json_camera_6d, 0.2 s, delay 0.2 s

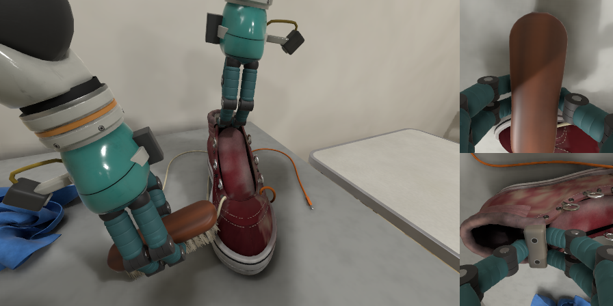R -2 -63 332, -15 79 60, 16 62 -77, 12, tips 0 -14 145, 12 14 146, -12 15 146. L -76 100 246, 26 80 55, -29 -47 83, 27, tips 0 22 145, 12 -22 146, -12 -22 145. Base. Head -12 30. Camera 1061, 0 -86 -50
{"right": {"position": [-0.002, -0.063, 0.332], "rotation": [0.976, 0.024, 0.218, 0.158, 0.616, -0.772], "gripper": 0.012, "thumb": [0.000, -0.014, 0.145], "index": [0.012, 0.014, 0.146], "middle": [-0.012, 0.015, 0.146]}, "left": {"position": [-0.076, 0.100, 0.246], "rotation": [-0.921, 0.373, -0.114, -0.295, -0.474, 0.830], "gripper": 0.027, "thumb": [0.000, 0.022, 0.145], "index": [0.012, -0.022, 0.146], "middle": [-0.012, -0.022, 0.145]}, "base": [0.000, 0.000, 0.000], "head": [-0.209, 0.526]}

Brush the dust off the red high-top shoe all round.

{"right": {"position": [-0.003, -0.062, 0.332], "rotation": [0.977, 0.028, 0.213, 0.150, 0.618, -0.772], "gripper": 0.000, "thumb": [0.000, 0.017, 0.127], "index": [0.012, -0.010, 0.134], "middle": [-0.012, -0.012, 0.133]}, "left": {"position": [-0.083, 0.083, 0.271], "rotation": [-0.939, 0.339, -0.053, -0.222, -0.483, 0.847], "gripper": 0.012, "thumb": [0.000, -0.008, 0.130], "index": [0.012, 0.004, 0.135], "middle": [-0.012, 0.002, 0.136]}, "base": [0.000, 0.000, 0.000], "head": [-0.209, 0.526]}
